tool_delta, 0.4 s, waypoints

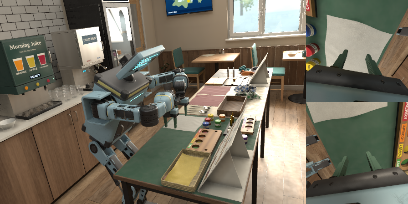R 37 681 1442, -1 100 0, 89 1 -45, 55. L 129 680 1624, -1 100 0, -89 -1 46, 55. Base. Camera 769, -4 33 94, 99 12 0

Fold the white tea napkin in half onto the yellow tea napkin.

R500500500 L500500500 B500565500
